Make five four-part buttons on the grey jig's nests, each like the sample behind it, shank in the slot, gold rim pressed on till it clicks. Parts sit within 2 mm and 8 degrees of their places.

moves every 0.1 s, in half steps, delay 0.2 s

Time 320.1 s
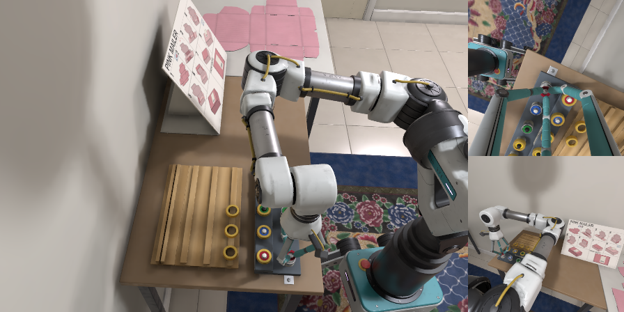C552 R540711344500600500401500515012t500487697i511506698m490507698e523647431

R501512497
R501510497
R501506497t500509497i487492494m512492495
Rt500499500i498499499m501498499
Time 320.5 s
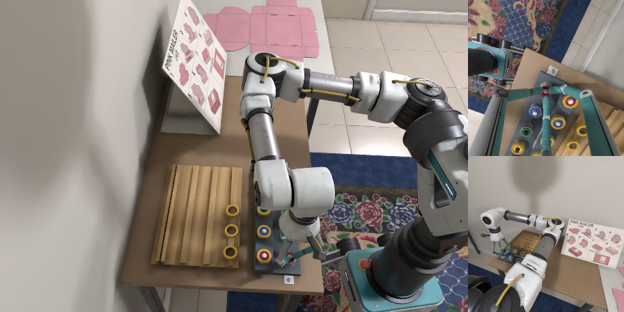C552 R539713345500600500401500515012t500487697i511506698m490507698e523648431

R504500499t500493502i506504502m493503502
Rt500492502i508505502m492504502
Rt500493502i508505502m492505502
Rt500498500i503502500m497502500
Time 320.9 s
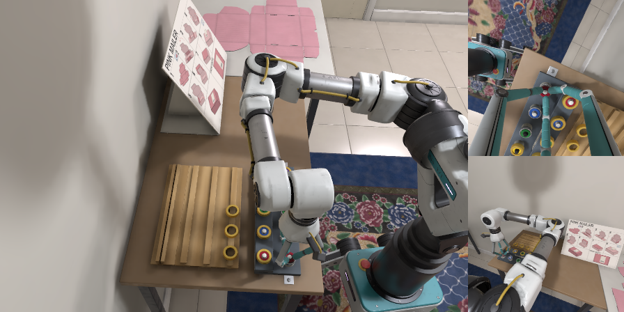C552 R539714344500600500401500515019t500483699i513508699m487508698e523648431

hold
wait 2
R499498498t500496500i503502500m497502500
R494482500t500491500i508504500m492505500
R481468500
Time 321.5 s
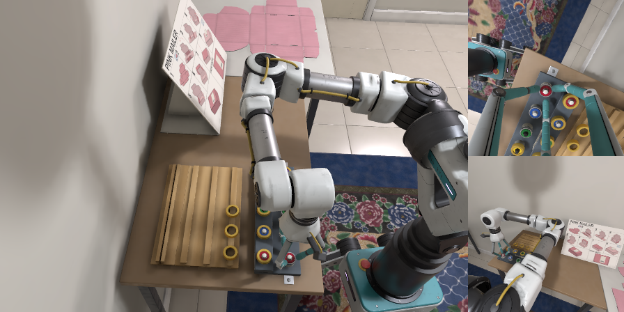C552 R539713344500600500401500515031t500478699i519511699m481511699e523648431

R445468505500496500500
R406476509502494499500i502501500
R374488513502492499500
R358496514501492502500
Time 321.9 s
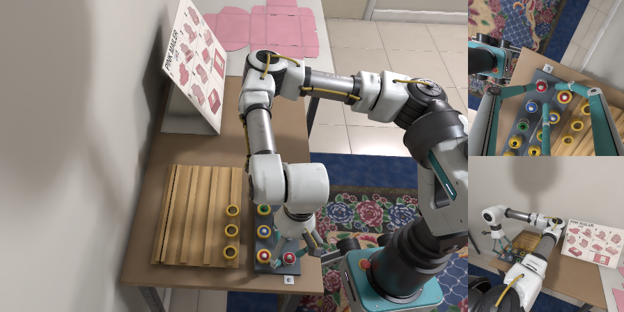C552 R532709345500600500401500513047t500470699i526515699m474515699e523646433

R364502514501492502500
R380508513501492502500
R413516511
R447524504
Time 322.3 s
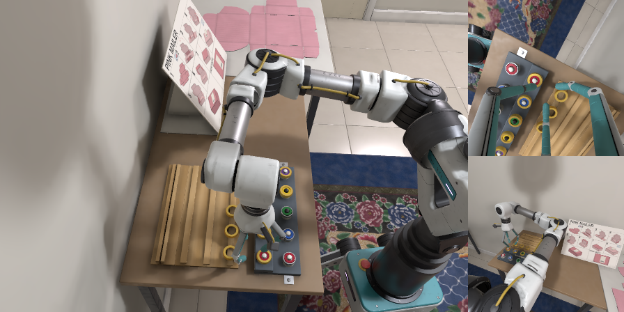C552 R511708347501600500400501509048t500470699i526515699m474515699e524648434

R475520502
hold
hold
hold
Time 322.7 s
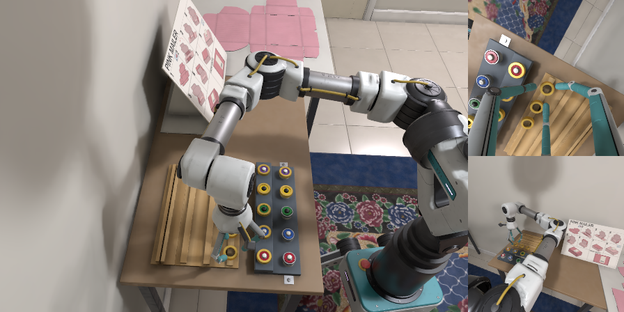C552 R504711348501600500400501507048t500470699i526515699m474515699e523649434

R502502499
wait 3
R501512497
R501522497t500504499i494497499m505497499
R502532499t500501500i499500500m501499500
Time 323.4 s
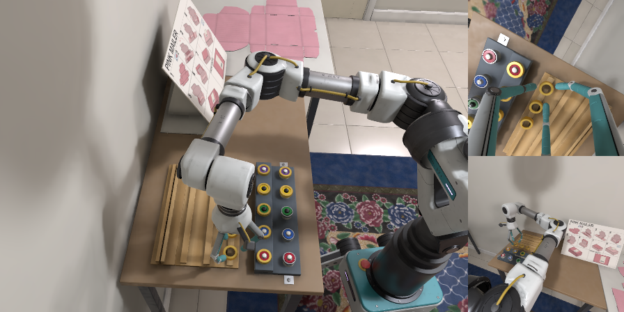C552 R503712348500600500400500507048t500470699i526515699m474515699e523649434

R502532499t500503499i495497499m504497499e499510504
R502528499t500498501i502501501m498501501e500506506
R502522499
hold
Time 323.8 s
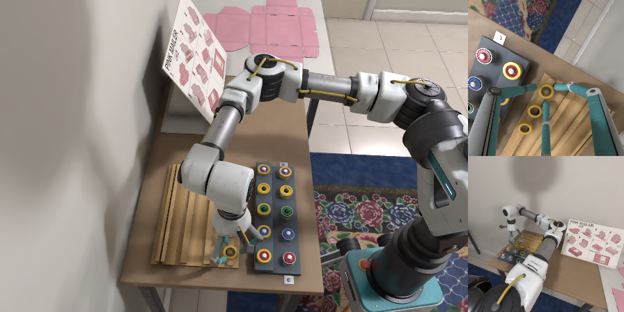C552 R503716348500600500400500507040t500473699i523513699m477513699e523651435

hold
hold
Rt500503500i497498500m503499500
Rt500509500i495497500m507496500
Rt500510500m509495500
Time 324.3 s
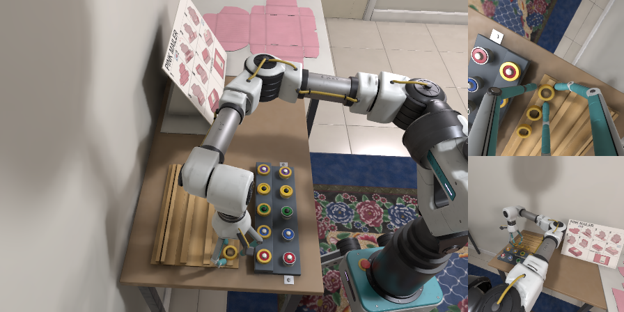C552 R503718348500600500400500507045t500471700i525514700m475515700e523651435

Rt500505500i495497500m504497500
Rt500505498i492495497m506495497
Rt500516494i478487491m520487491
Rt500527490i466481485m533480485
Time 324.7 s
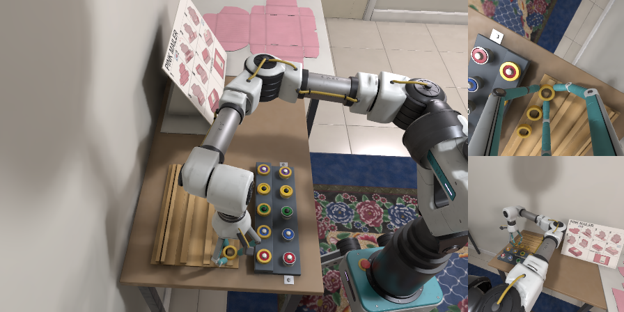C552 R503718348500600500400500507034t500478700i521512700m480512700e523651435

Rt500530488i464479483m538477482
Rt500529489i464479483
Rm537476482
Rm537475482
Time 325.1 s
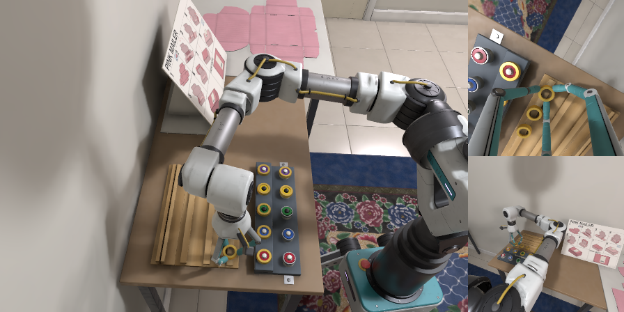C552 R503718348500600500400500507030t500480698i519511699m481513699e523651435

Ri463479483
hold
hold
R501498497
R502490499
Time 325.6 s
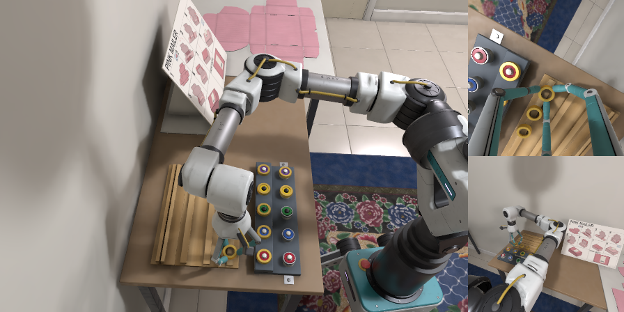C552 R503718348500600500400500507030t500480698i518512699m481513699e523651435

R506474498
R516456497
R552450492
R593454487
R629472484
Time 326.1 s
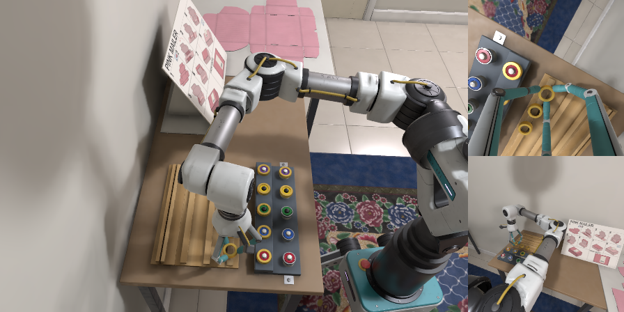C552 R504714348500600500400500507030t500480698i518512699m481513699e523649435

R647484480
R643494482
R627500485t500527490m537474481
R597506488
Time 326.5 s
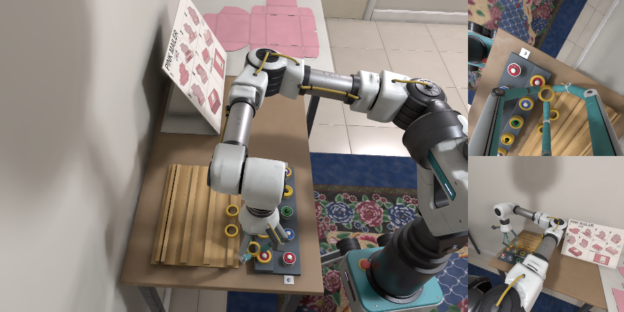C552 R523709346499600500400499507030t500480698i518512699m481513699e523646433

R568510491
R541508495m537476482
hold
hold
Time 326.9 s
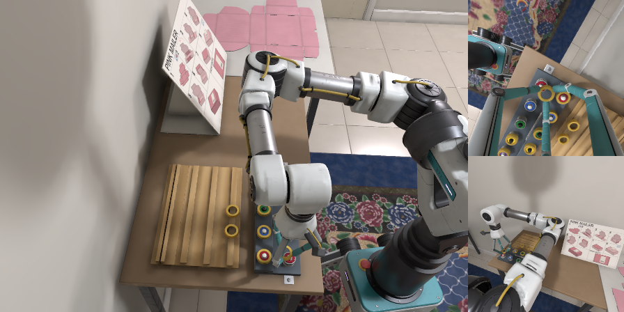C552 R538709344499600500400499507030t500480698i518512699m480512699e523647430

hold
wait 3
R501502497
hold
R501504496
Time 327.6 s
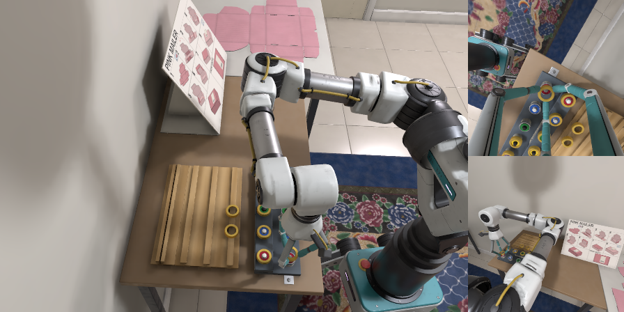C552 R540710344500600500400500507030t500480698i518512699m480512699e523647430

hold
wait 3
R502510499
R504518499e502502506
R504524499
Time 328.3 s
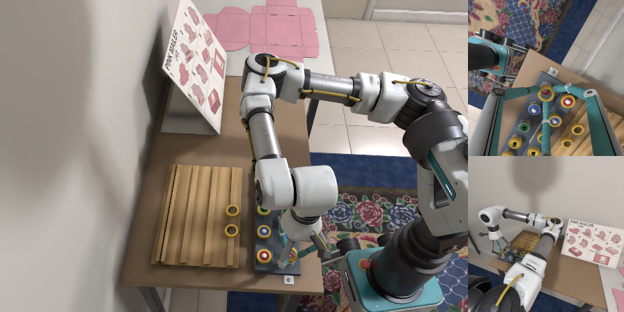C552 R540710344500600500400500507030t500480698i518512699m480512699e523647430

R504526499
R504524499
R501522497i465478483m538477482
R501516497
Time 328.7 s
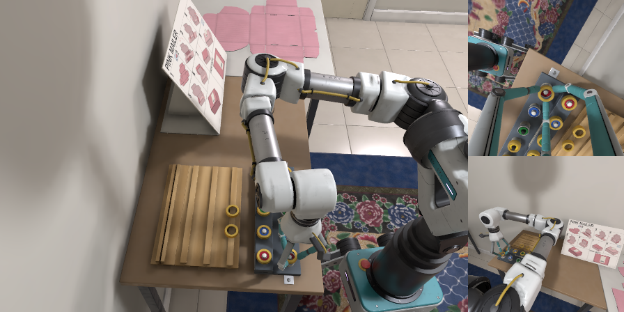C552 R540713344500600500400500507030t500480698i518512699m480512699e523648430

R501512497
R503512497t499527491m538475481
R503514497
R503516497
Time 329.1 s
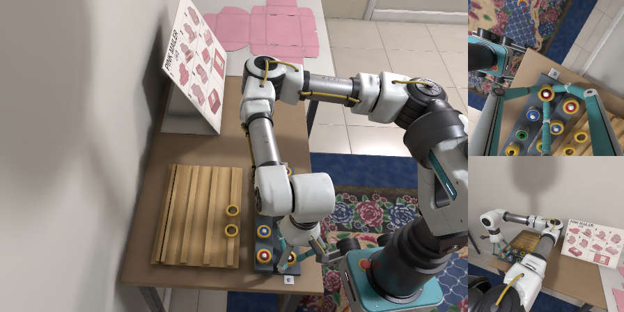C552 R540716344500600500400500507030t500480698i518511699m481513699e523649430

R502518499
R502518499
R501518497
hold
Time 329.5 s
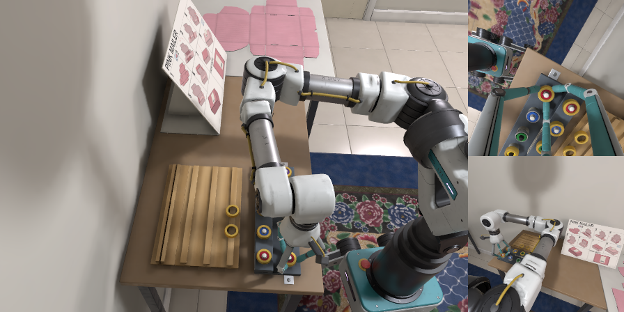C552 R540716343500600500400500507030t500480698i518511699m480512699e523650430

R501516497500500500500
Rt500529489m537477483
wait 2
R504510499
R504504499
R504502499
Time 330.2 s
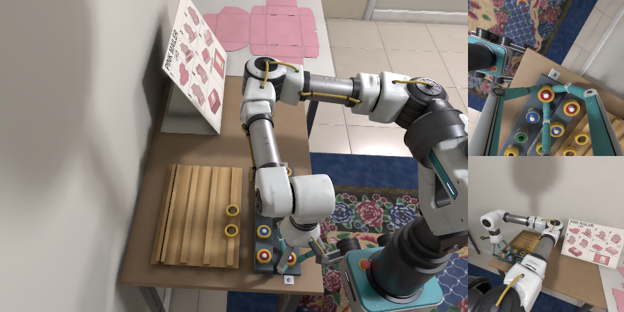C552 R540717343500600500400500507030t500480698i518511698m480513699e523650430

Rt500521493i473483489m529482489
Rt500507498i490494497m510494497
Rt500499500i501500500m499500500
Rt500499500i501500500m499500500
Rt500498500i501500500m499501500
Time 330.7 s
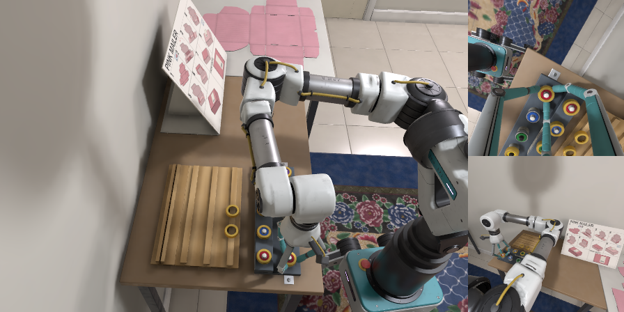C552 R540716343500600500400500508032t500479698i519512699m480513699e523650430

Rt500498500i501501500m499501500
Rt500495500i504502500m497502500
Rt500495501i505503500m496501500
Rt500495501i504502500m497500500
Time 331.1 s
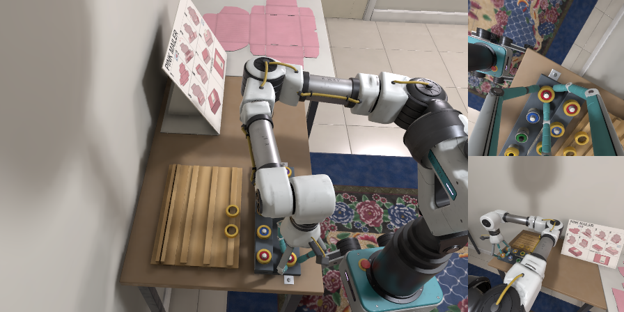C552 R540717343500600500400500507037t500476698i521513699m477515699e523650430

hold
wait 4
R502496499t500499500i501500500
R496478501
R485458507
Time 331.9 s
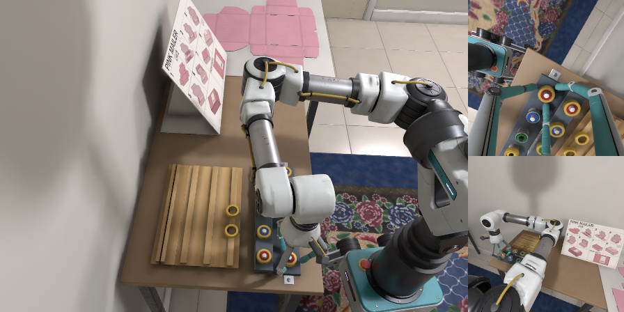C552 R540717343500600500400500507046t500471699i525515699m474515700e523650430

R448452527500498500500
R408460548500496500500
R373476568500494500500
R359488578
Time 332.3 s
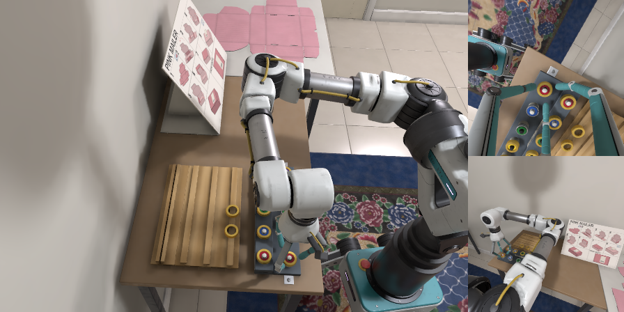C552 R536711346500600500400500507047t500470699i526515699m474515700e524647435

R362498575500496500500
R375506569501496502500
R409516550
R441524533
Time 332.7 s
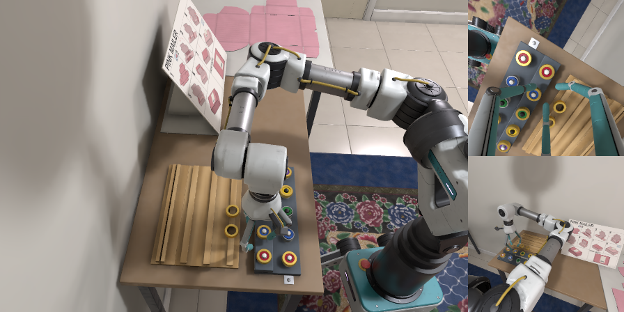C552 R512709359501600499400501504047t500470699i526515699m474515700e526649446

R471520515e504500511
Re502498506
hold
hold
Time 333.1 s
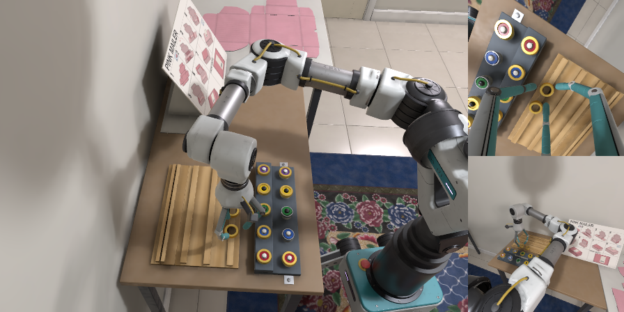C552 R504711363500600500400500503047t500470699i526515699m474515700e527649449

hold
R502502499
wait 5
R504500499
hold
hold
R502512499t500502500i498498500m503498499
R502522499t500506499i492495499m509495498
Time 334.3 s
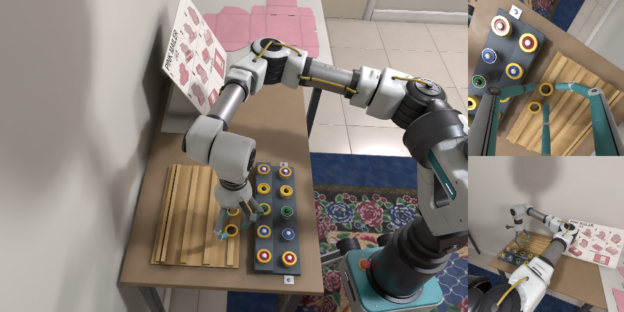C552 R504712363500600500400500503047t500470699i526515699m474515700e527649449

R502532499t500501500i498499500m502498500
R502532499t500498501i502501501m497501501
R504528499
R502522499t500499500
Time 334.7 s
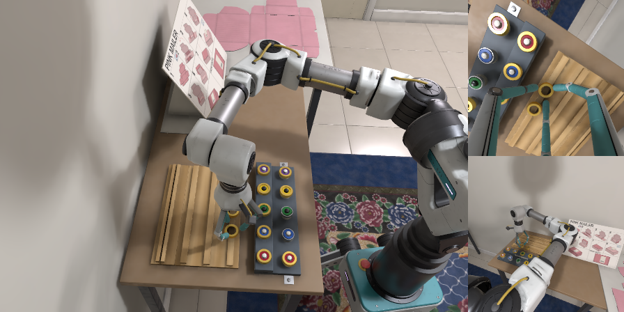C552 R504715363500600500400500503041t500472699i523513699m477513699e527651449

Rm499501500
hold
hold
Rt500502500i497498500m503499500
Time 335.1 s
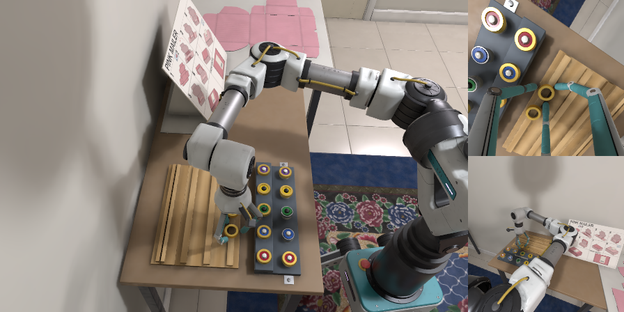C552 R504718363500600500400500503045t500471699i525514700m475515699e527653449

Rt500508500i495497500m507496500
Rt500510500i495497500m509495500
Rt500504500i495497500m504497500
Rt500504499i492495498m506496498
Rt500515495i477487492m520488492
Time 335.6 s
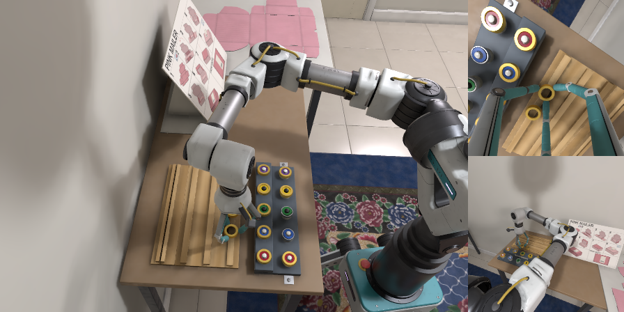C552 R504718363500600500400500503034t500477700i522512700m480512700e527653449

Rt500527490i466480484m533481485
Rt500530488i462478481m537479482
Ri463477481
Rt500527490i463476481
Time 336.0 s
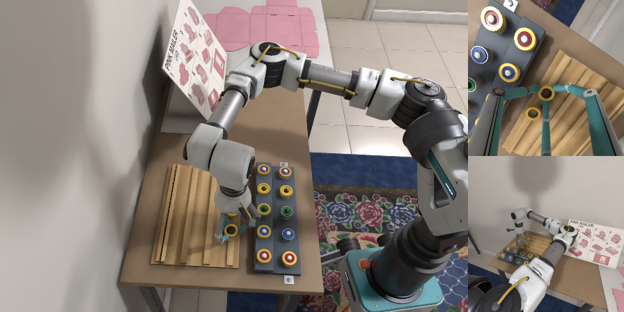C552 R504718363500600500400500503030t500480698i519513700m481511699e527653449

Ri464475481
Rm537479482
hold
hold
R504498499
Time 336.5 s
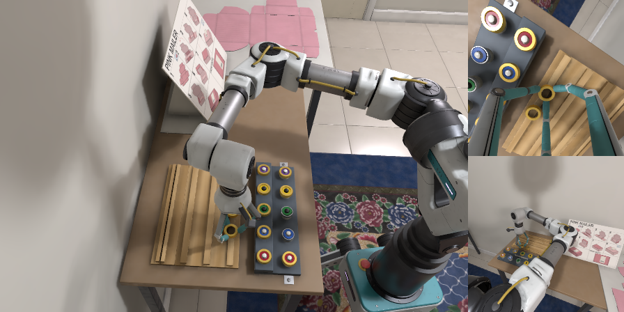C552 R504718363500600500400500503030t500480698i519513700m482511699e527653449

R504490499
R508472498
R516456497
R553452494
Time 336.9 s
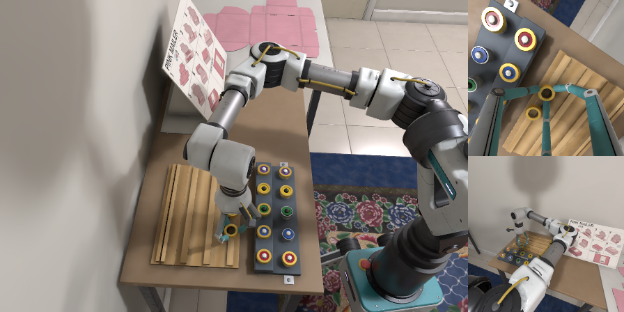C552 R504717363500600500400500503030t500480698i519512700m482512699e527652449

R592456492
R629470488
R646484489e503484501
R644496490e499490498
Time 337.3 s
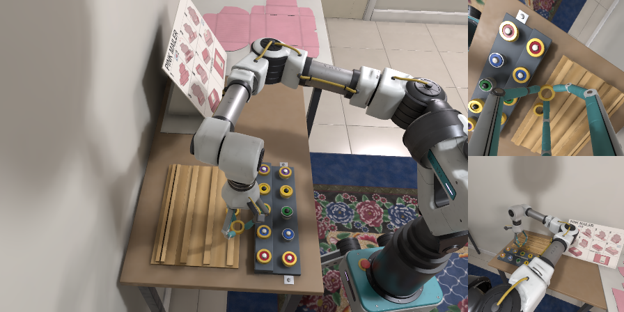C552 R513710362499600500400499503030t500480698i519512700m482512699e527649450

R627500491501500497500e497490490
R598504492i464475481
R567508493
R539508496
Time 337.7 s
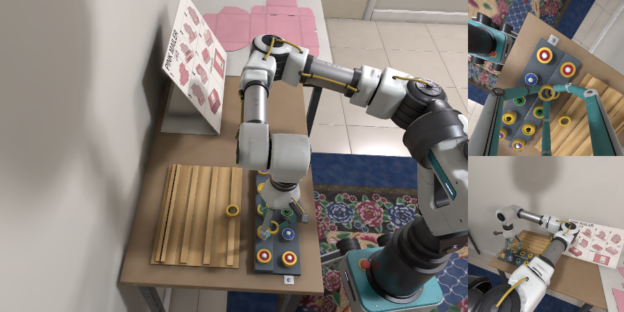C552 R534709361499600500400499503030t500480698i519512700m482512699e527647448

hold
hold
hold
hold
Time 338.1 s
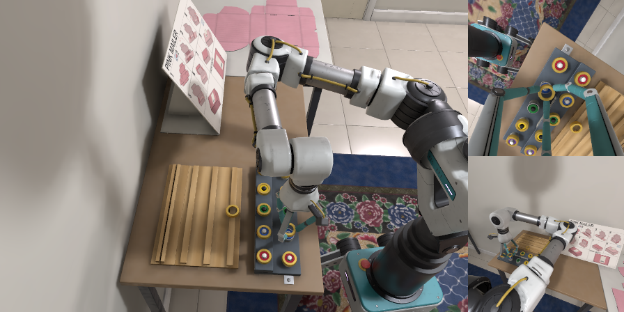C552 R540710361500600500400500503030t500479698i520511700m483512699e527647447

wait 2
R504510499
R506516498
R506524498
R504526499
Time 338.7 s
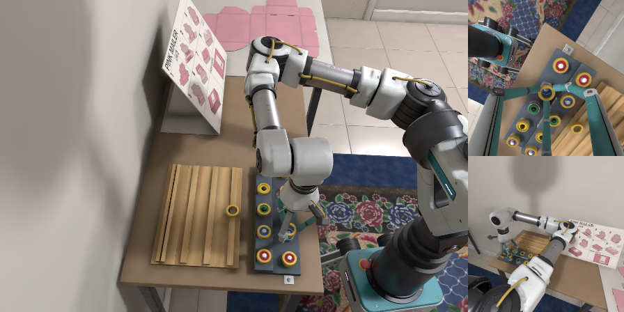C552 R541710361500600500400500503030t500479698i520511700m483512699e527648447

R502524499
R502520499
R502516499
R502512499t500526491i462476481m535478483
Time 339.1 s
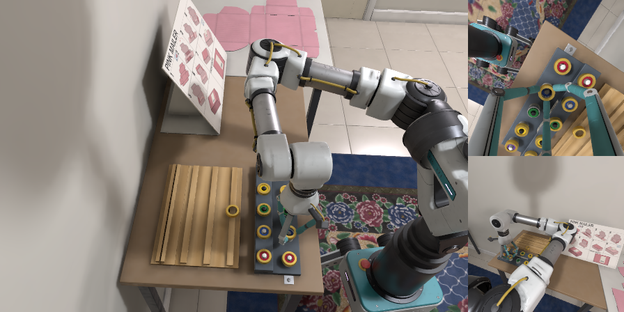C552 R541714361500600500400500503030t500479698i520511700m483512699e526650447

R502512499
R502514499
R503516497
R503516497
